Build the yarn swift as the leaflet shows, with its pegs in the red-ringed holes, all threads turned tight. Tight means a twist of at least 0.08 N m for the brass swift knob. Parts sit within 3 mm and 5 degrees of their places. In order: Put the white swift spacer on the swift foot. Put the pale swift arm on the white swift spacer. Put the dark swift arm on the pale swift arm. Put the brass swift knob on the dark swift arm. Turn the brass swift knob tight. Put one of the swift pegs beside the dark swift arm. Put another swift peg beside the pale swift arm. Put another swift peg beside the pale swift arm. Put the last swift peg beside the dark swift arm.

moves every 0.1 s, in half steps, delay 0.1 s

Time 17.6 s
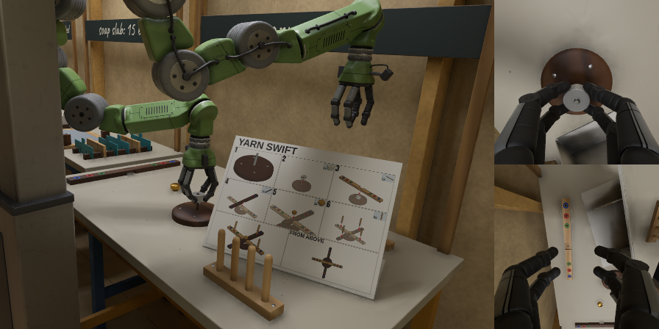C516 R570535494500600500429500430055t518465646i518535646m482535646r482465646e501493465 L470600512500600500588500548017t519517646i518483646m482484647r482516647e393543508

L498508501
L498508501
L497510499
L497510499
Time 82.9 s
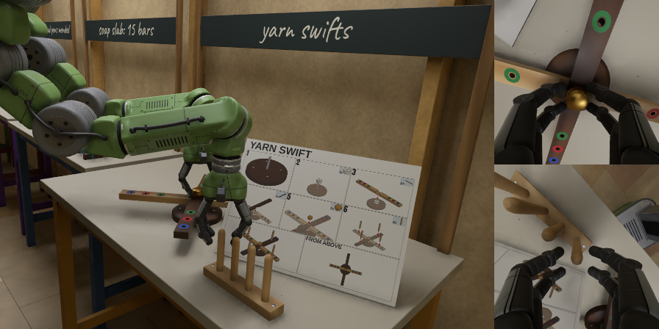C516 R493593436500600500400500502037t518474646i518527647m482526647r482474647e416537428 L471596512500600499405500470030t519523647i518477646m482476647r482524647e393539511

L496498502500480500500
hold
hold
L497498499t500499500m500502500r500499500
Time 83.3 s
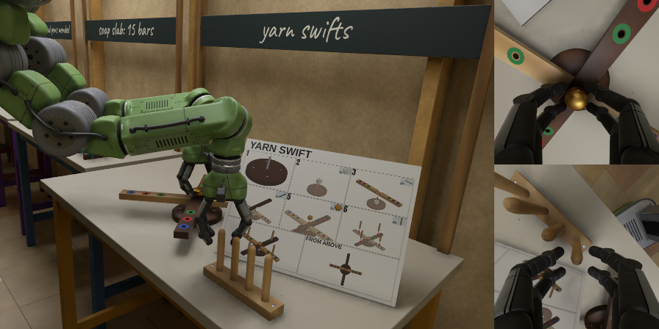C516 R493593436500600500400500502037t518474646i518527647m482526647r482474647e416537428 L470597512500600499413500450030t519523647i518477646m482476647r482524647e393539511

L497498499500502500500t500494500i500504501m500506500r500494500
L497498499500504500500
L498498501500506500500t500494500m500506500r500494500
L498498501500510500500t500494500i500506500m500506500r500494500
L498498501500514500500t500494500i500506500m500506500r500494500
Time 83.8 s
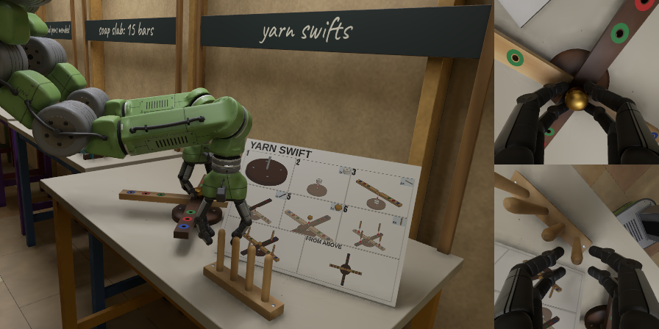C516 R493593436500600500400500502037t518474646i518527647m482526647r482474647e416537428 L470596512500600499412499452021t519517647i518480647m482482647r482518647e393539510

L496498502499520498500t500500499i500506499m500501499r500499499
L496500502499534498500i500506499r500500499
L498500501500550500500t499497499i500502499m500504499r500497499
L497498499500576500500t499492498i500506498m500509498r500491498
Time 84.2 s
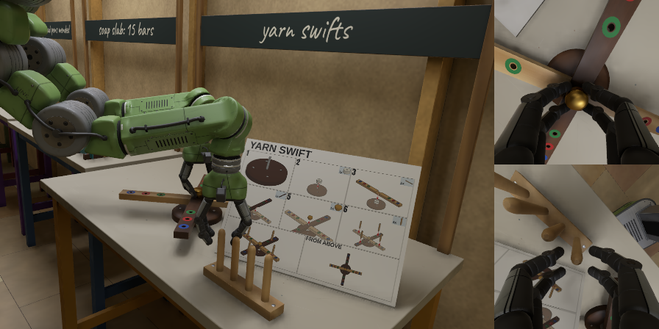C516 R493593436500600500400500502037t518474646i518527647m482526647r482474647e416537428 L471597512500600499404500473015t519516647i518486647m482483647r482517647e393539511

L496498500500598500500t500489497i500510496m500513496r500486495
L496498502502606499500t500488496i500514494m500516494r500484494
L498498501500608500500
L498498501500608500500
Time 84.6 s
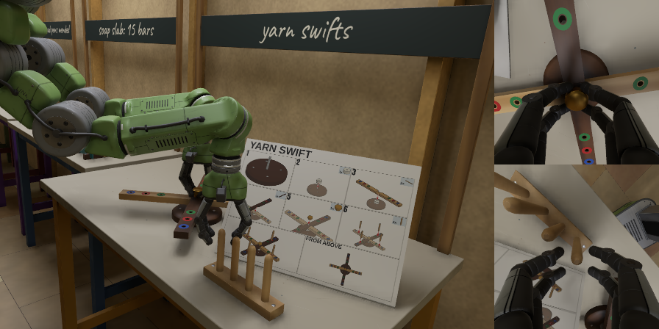C516 R493593436500600500400500502037t518474646i518527647m482526647r482474647e416537428 L470597512500600500406500533009t519512646i518487646m482485647r482514646e393538510

L498498501500608500500
L498496501500610500500
L498496501500610500500
L498498501500608500500
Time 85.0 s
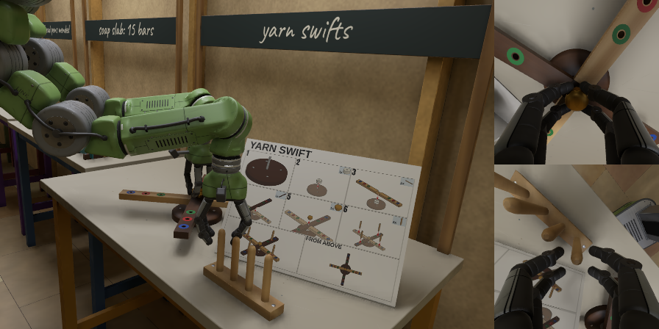C516 R493593436500600500400500502037t518474646i518527647m482526647r482474647e416537428 L470597512499600500459500591008t520511646i518487646m482486647r482513646e393537510

L498498501500608500500
L498496501500608500500
L498496501500608500500
L498498501500610500500
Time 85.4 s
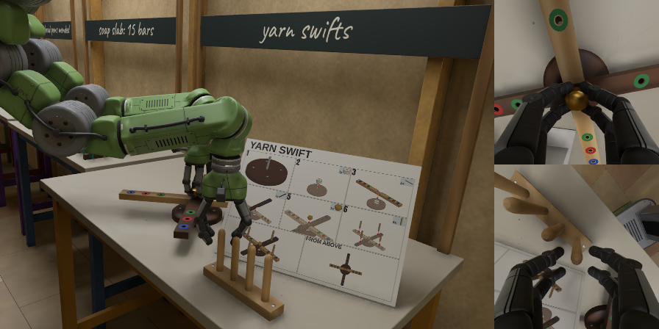C516 R493593436500600500400500502037t518474646i518527647m482526647r482474647e416537428 L470597512499600501538500593008t520511646i518487646m482486647r482513646e393537510

L498498501500610500500
L498496501500608500500
L498498501500608500500
L498498501500608500500
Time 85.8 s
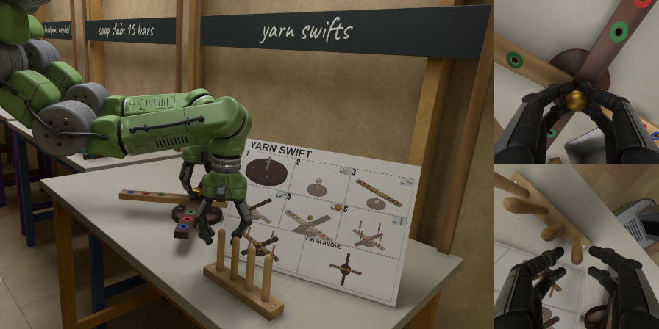C516 R493593436500600500400500502037t518474646i518527647m482526647r482474647e416537428 L470597512500600501593500536007t520511646i518488646m482486647r482513646e393535510

L498496501500608500500
L498498501500608500500
L498498501500610500500
L498496501499610498500
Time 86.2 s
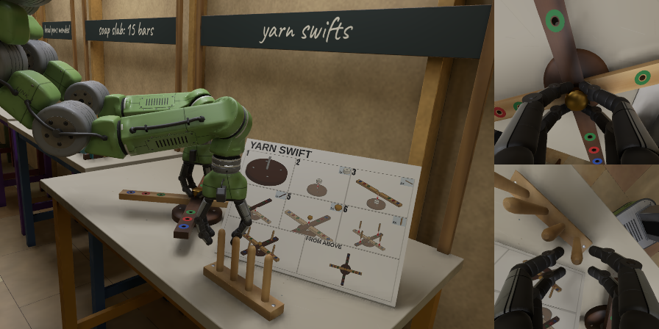C516 R493593436500600500400500502037t518474646i518527647m482526647r482474647e416537428 L470597512500600501591501458007t520510646i518488646m482486647r482513646e393534510

L498496501499608498500
L498498501500608500500
L498498501500608500500
L497496499500608500500
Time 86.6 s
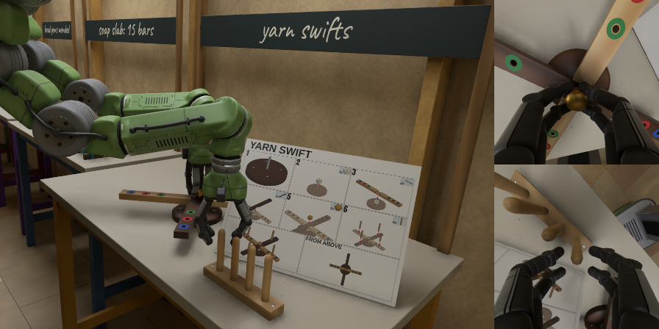C516 R493593436500600500400500502037t518474646i518527647m482526647r482474647e416537428 L470597512500600500531500405007t520511646i518488646m482486647r482513646e393533510

L497498499499606498500
L498498501499590498500
L498496501500568500500
L497496499500536500500
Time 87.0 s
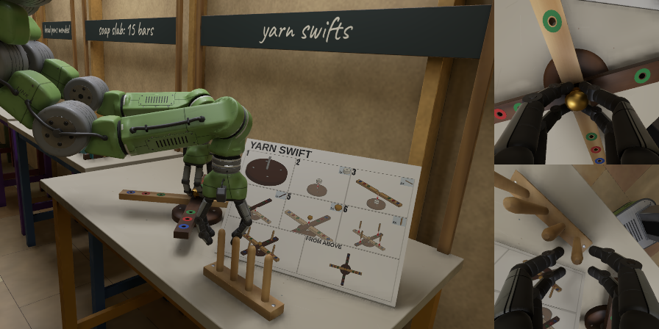C516 R493593436500600500400500502037t518474646i518527647m482526647r482474647e416537428 L470597512501600500458500409007t520511646i518488646m482486647r482513646e393531510

L497496499500512500500t499494497i500510496m500512495r500489495
Lt499496498i500508497m500510496r500491497
hold
Li500507497
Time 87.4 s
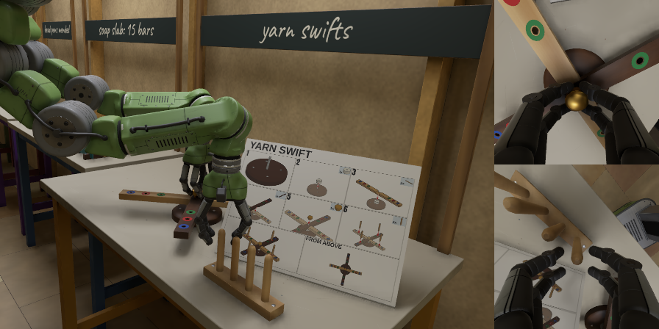C516 R493593436500600500400500502037t518474646i518527647m482526647r482474647e416537428 L470597512500600500443500418007t520511646i518488646m482486647r482513647e393530510

L497498499499498498500t499499498i500503498m500506497r500495497
L498498501499496498500t499506500i500495500m500497499r500504499
L498496501500494500500t499511501i500490501m500492500r500509500
L497496499500492500500t499511501i500489501m500491500r500510500
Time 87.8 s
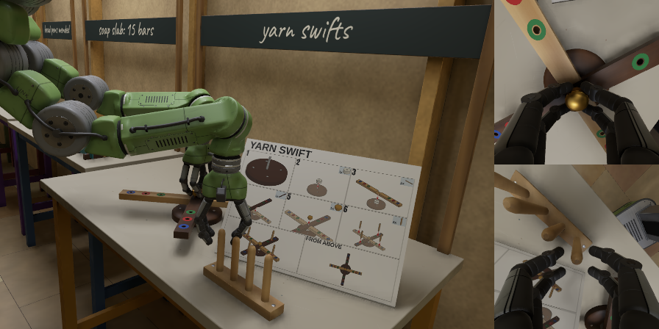C516 R493593436500600500400500502037t518474646i518527647m482526647r482474647e416537428 L471597512500600500446500416017t519517646i518484646m482483646r482517646e393531510

L496498500500484500500t499509501r500509501
L494500501500470500500t499503500i500496500r500504500
L496500502500440500500i500499500m500499500r500501500
L496500502500412500500t500499500r500499500
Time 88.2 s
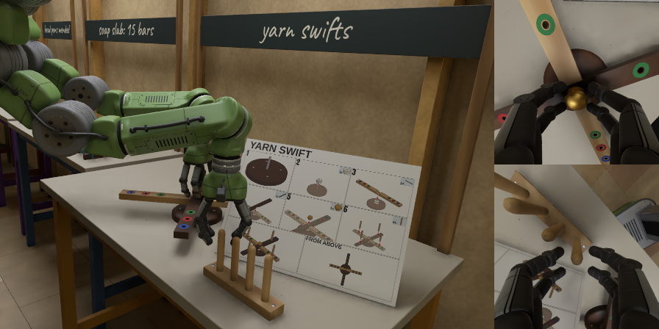C516 R493593436500600500400500502037t518474646i518527647m482526647r482474647e416537428 L470597512501600500461500408032t518524647i518476647m482476646r482525647e393531510

L498498501500400500500
L497498499500398500500
L497498499500396500500
L497498499500394500500
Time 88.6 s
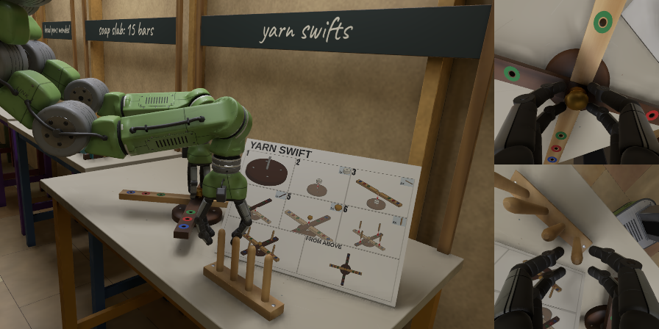C516 R493593436500600500400500502037t518474646i518527647m482526647r482474647e416537428 L470597512500600500534500406031t518524647i518476647m482476646r482524647e393532510

L498498501500396500500
L496500500500396500500
L496498502502396499500
L498498501502396499500
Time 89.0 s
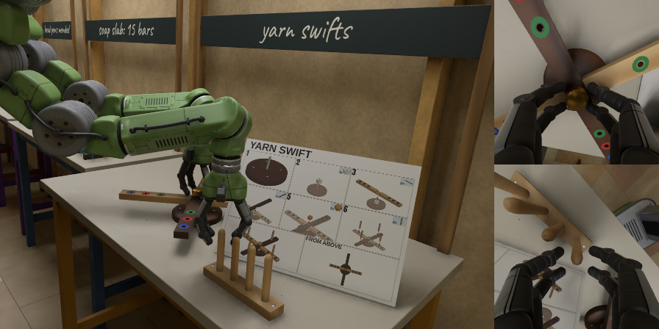C516 R493593436500600500400500502037t518474646i518527647m482526647r482474647e416537428 L470597512500600500590500457031t518524647i518476647m482476646r482524647e393534510

L498498501500396500500
L497498499500396500500
L496498500500396500500
L496498502500396500500
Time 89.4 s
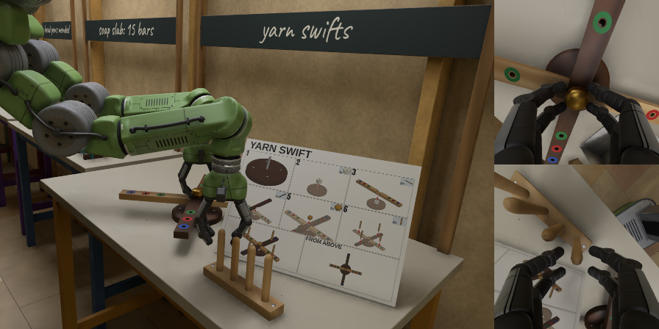C516 R493593436500600500400500502037t518474646i518527647m482526647r482474647e416537428 L470597512500600501594500533031t518524647i518476647m482476646r482524647e393535510

L498496501500396500500
L497498499500396500500
L498498501500396500500
L498498501500396500500
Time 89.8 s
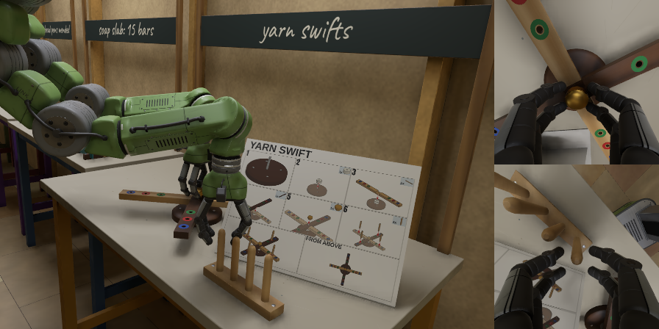C516 R493593436500600500400500502037t518474646i518527647m482526647r482474647e416537428 L470596512499600500544500590031t518524647i518476647m482476646r482524647e393536510

L498498501500396500500
L496498500500396500500
L496498500500394500500
L498498501502396499500
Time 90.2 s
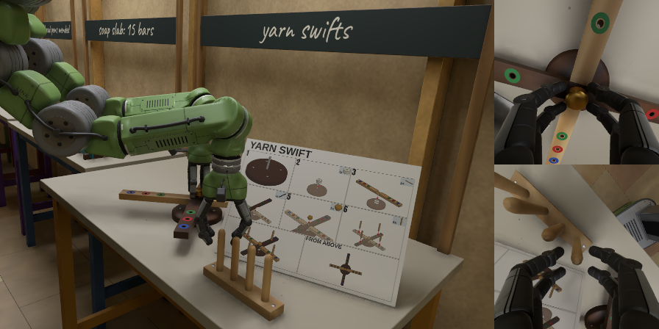C516 R493593436500600500400500502037t518474646i518527647m482526647r482474647e416537428 L470596512499600500468500595031t518524647i518476647m482476646r482524647e393537510

L498500501502396499500
L498498501499396498500
L496498502499396498500
L496498502500396500500
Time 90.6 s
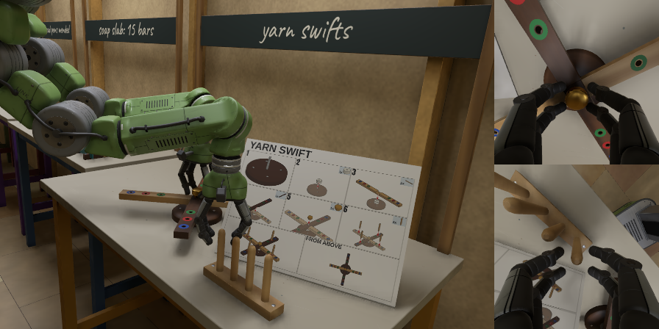C516 R493593436500600500400500502037t518474646i518527647m482526647r482474647e416537428 L470596512500600500411500545031t518524647i518476647m482476646r482524647e393538510

L496498500500396500500
L497496499500398500500
L497498499500414500500
L498498501500434500500
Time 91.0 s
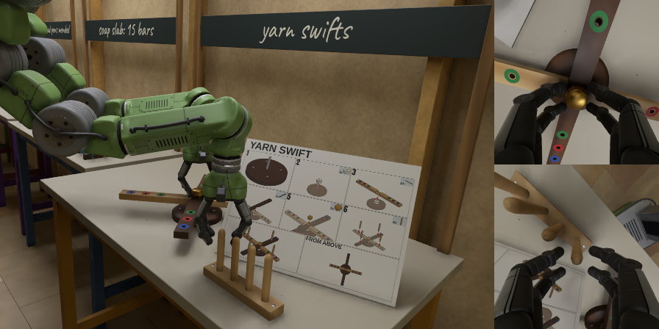C516 R493593436500600500400500502037t518474646i518527647m482526647r482474647e416537428 L470596512500600500404500471031t518524647i518476647m482476646r482524647e393539510

L498500501500464500500
L498498501499488498500
hold
L496498500500500500500
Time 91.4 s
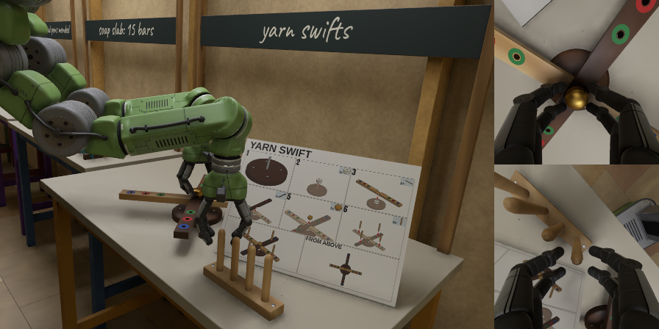C516 R493593436500600500400500502037t518474646i518527647m482526647r482474647e416537428 L470596512500600499413500450031t518524647i518476647m482476646r482524647e393539511

hold
Lt500497500i500503500m500502500r500497500
L498498501500502500500t500495500i500505500m500505500r500495500
L498498501500504500500t500495500i500505500r500495500
L498498501500506500500t500495500i500505500m500505500r500495500
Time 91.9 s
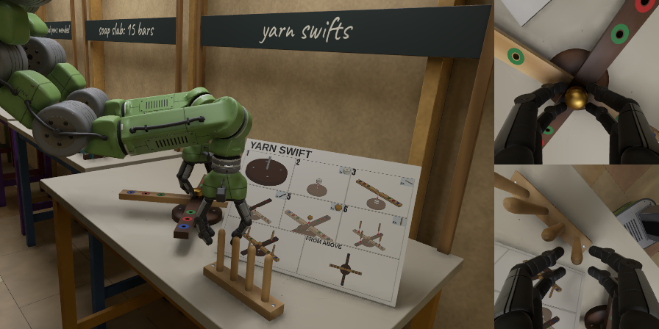C516 R493593436500600500400500502037t518474646i518527647m482526647r482474647e416537428 L470596512500600500413500451027t518521647i518478647m482478646r482522647e393539510

L498498501500510500500t500495500i500505500m500505500r500495500
L498498501499514498500t500495500i500505500r500495500
L496500502499520498500t500499500i500505500m500505500r500498500
L496500502500534500500t500498499i500502499m500501500r500497499
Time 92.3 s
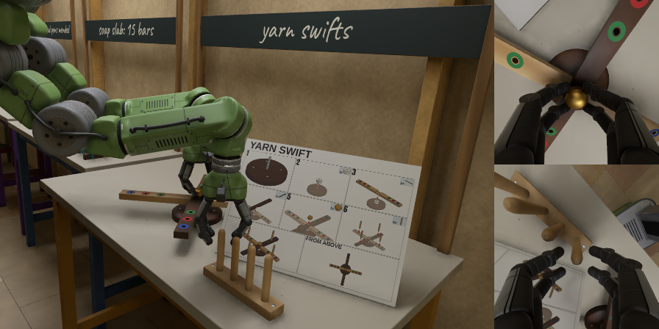C516 R493593436500600500400500502037t518474646i518527647m482526647r482474647e416537428 L470596512500600499410500457016t518516647i518483647m482483647r482517647e393539511

L496500500500550500500t500495498i500507497m500506498r500492497
L497500499500576500500t500492497i500510496m500509497r500489496
L498498501500598500500m500509496
L498498501500606500500i500510496r500490496
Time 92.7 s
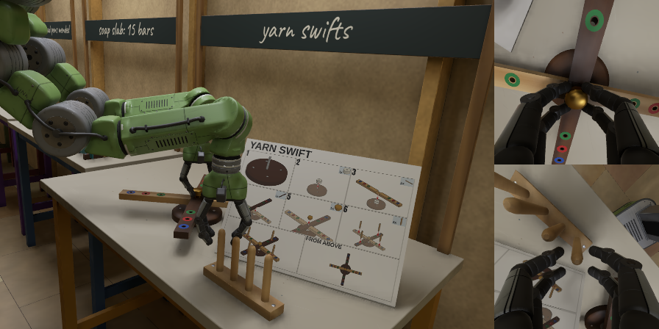C516 R493593436500600500400500502037t518474646i518527647m482526647r482474647e416537428 L470596512500600499400500494014t519514646i518485646m482485646r482516647e393539511

L498498501500608500500t499493497i500511496m500510496r500489496
L497498499500608500500t499492497i500512495m500510496r500489495
L497498499499608498500m500511496r500488495
L496498502499608498500
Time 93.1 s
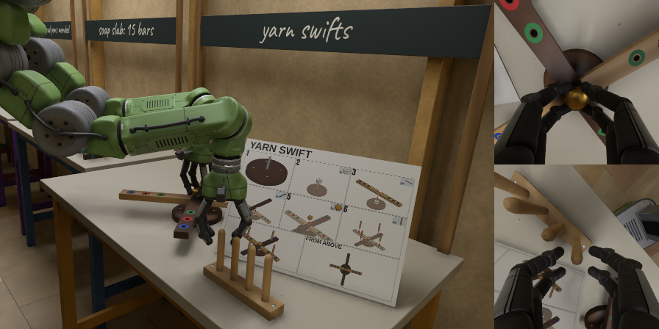C516 R493593436500600500400500502037t518474646i518527647m482526647r482474647e416537428 L470596512499600500426500568011t519513646i518486646m482486646r482514646e394538510

L496498502500610500500
L497498499500610500500
L497498499500608500500
L497498499500608500500
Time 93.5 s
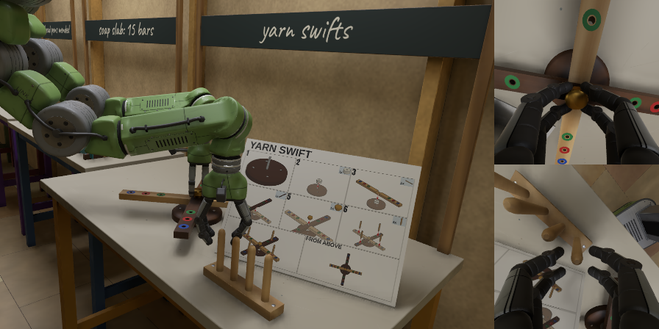C516 R493593436500600500400500502037t518474646i518527647m482526647r482474647e416537428 L470596512499600500499500600011t519513646i518486646m482486646r482514646e393537510

L497498499500608500500
L498498501499608498500
L496498502499608498500
L496498500500608500500
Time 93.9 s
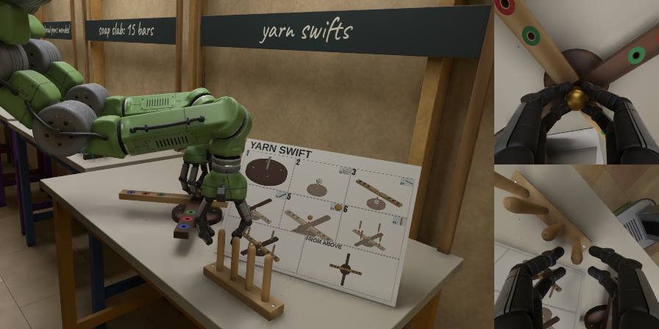C516 R493593436500600500400500502037t518474646i518527647m482526647r482474647e416537428 L470596512500600500578500563011t519513646i518486646m482486646r482514646e393536510

L497498499500610500500
L498498501500610500500
L496498502499608498500
L496498500499608498500
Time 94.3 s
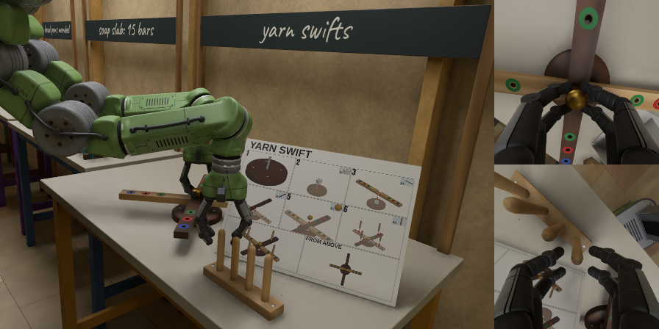C516 R493593436500600500400500502037t518474646i518527647m482526647r482474647e416537428 L470596512499600500600501496011t519513646i518486646m482486646r482514646e393535510

L497498499500608500500
L498498501500608500500
L496498502500608500500i501512496m501511495r501489496
L496498502500610500500
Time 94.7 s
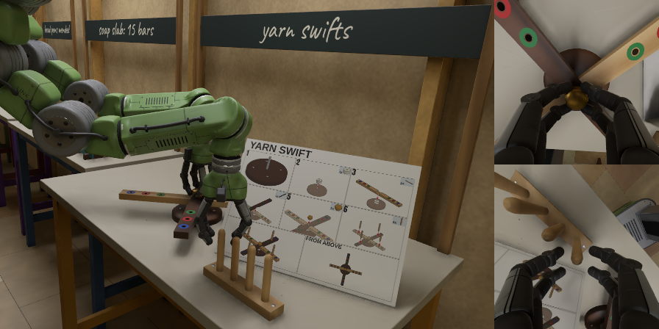C516 R493593436500600500400500502037t518474646i518527647m482526647r482474647e416537428 L470596512500600500567500426011t519513646i518486646m482486646r482514646e393533510

L497498499500610500500
L498498501499608498500
L498498501499604498500
L498498501500590500500
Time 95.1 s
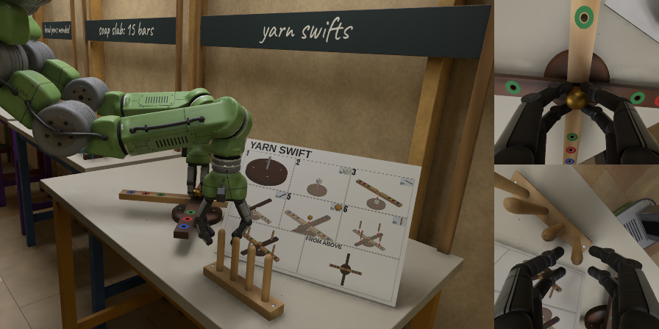C516 R493593436500600500400500502037t518474646i518527647m482526647r482474647e416537428 L470597512500600500492500400011t519513646i518486646m482486646r482514646e393532510

L498498501500568500500
L497498499500538500500
hold
hold
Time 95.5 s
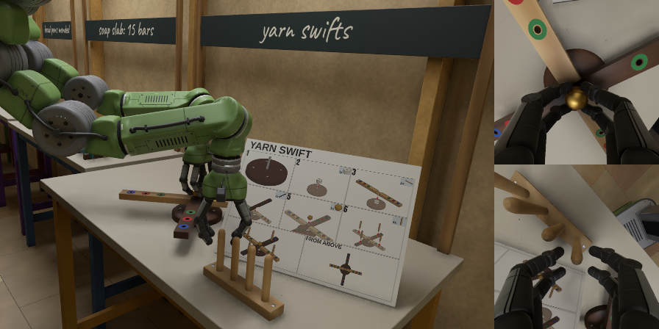C516 R493593436500600500400500502037t518474646i518527647m482526647r482474647e416537428 L470597512501600500444500417011t519513646i518486646m482486645r482514646e393531510

L498498501500498500500t499494498i501509497m501508497r501492497
L498498501500496500500t500498499i500503499m500503499r500497499
L496498502500494500500t500501500i500499500m500499500r500501500
L496498502500490500500t500501500i500499500m500499500r500501500
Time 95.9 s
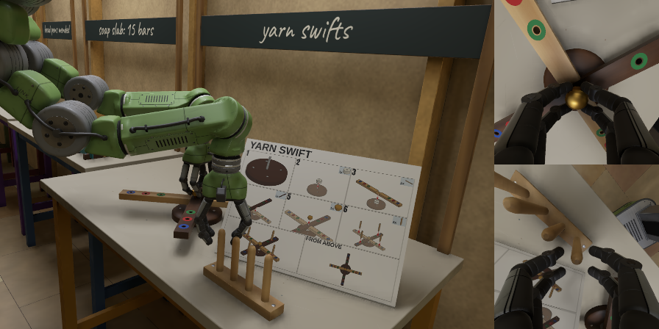C516 R493593436500600500400500502037t518474646i518527647m482526647r482474647e416537428 L470596512500600500445500416012t519514646i518486646m482486646r482515646e393531510

L498498501500484500500t500502500i500498500m500498500r500502500
L498498501500472500500t500502500i500498500m500498500r500502500
L497498499500442500500t499507500i500494500m500494500r500506500
L497498499500412500500t499509500i500491500m500490500r500509500
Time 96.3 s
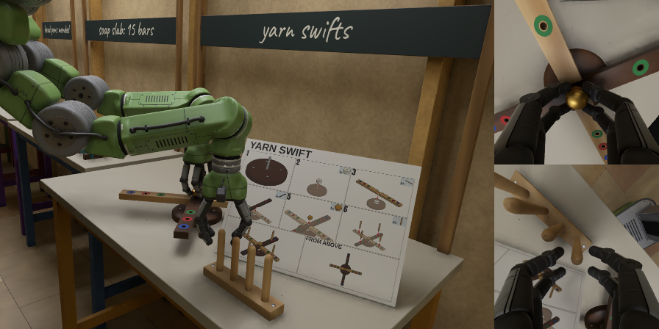C516 R493593436500600500400500502037t518474646i518527647m482526647r482474647e416537428 L470596512500600500456500410016t519516646i518484646m482484646r482517646e393531510

L496500500500400500500i500493500m500492501r500508500
L496500500500396500500t500503500i500497500m500497501r500503500
L498498501500396500500
L498498501500396500500t500499500
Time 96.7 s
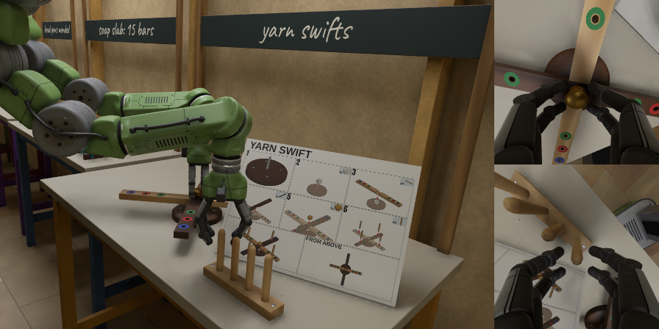C516 R493593436500600500400500502037t518474646i518527647m482526647r482474647e416537428 L470596512500600500525500403032t519524647i518476646m482475647r482525646e393533510

L498498501502396499500
L496500500502396499500
L497498499500398500500
L498498501500398500500
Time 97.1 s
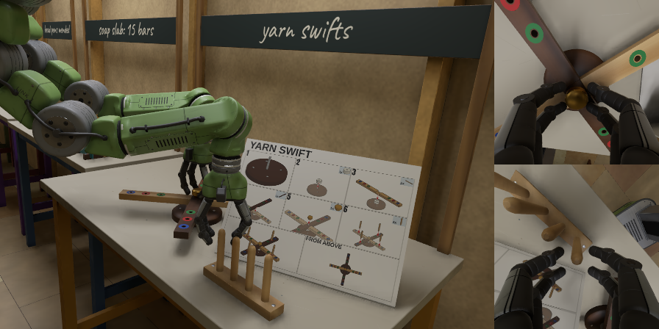C516 R493593436500600500400500502037t518474646i518527647m482526647r482474647e416537428 L470596512500600501586500448031t519523647i518476646m482477647r482524646e393534510

L498498501500398500500
L496500500500396500500
L496498502500396500500
L498498501500396500500
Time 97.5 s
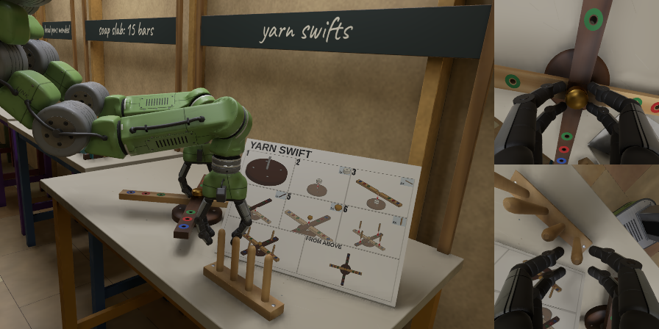C516 R493593436500600500400500502037t518474646i518527647m482526647r482474647e416537428 L470596512500600500597500522031t519523647i518476646m482477647r482524646e393535510

L498498501500398500500
L496500500500398500500
L498498501502396499500
L498498501500396500500
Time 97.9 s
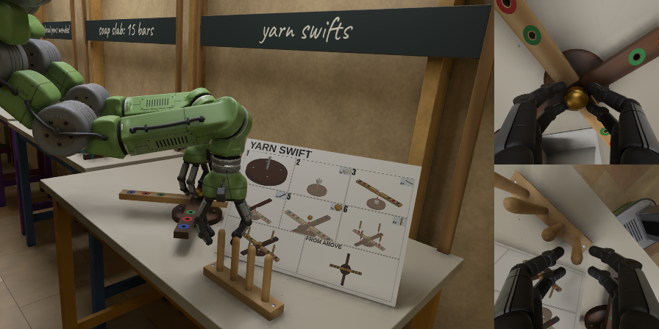C516 R493593436500600500400500502037t518474646i518527647m482526647r482474647e416537428 L470596512499600500554500584031t519523647i518476646m482477647r482524646e393536510

L497498499500396500500
L496500500500400500500
L496500500500416500500
L498498501500434500500
